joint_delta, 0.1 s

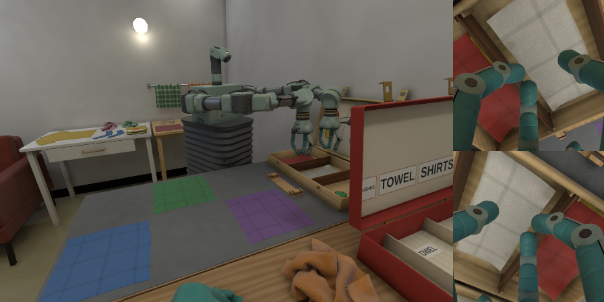R joints 94 6 -92 71 -126 109 56, 576 9 139, 8 -4 -100, -90 43 -9, 27, tips 0 -40 147, 11 6 147, -11 6 147. L joints 97 21 -101 63 -112 97 -15, 645 157 140, 8 -4 -100, 90 -43 9, 26, tips 0 40 147, 10 -6 147, -10 -6 147. Torso joints 289. Base. Camera 966 -885 484, -66 67 -34, 72 70 -3

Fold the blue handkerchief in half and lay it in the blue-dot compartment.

R500505501506500499502499t500500500i500499500m501500500 L501497499501499501503499t500500500i500500500m500500500 B498494485
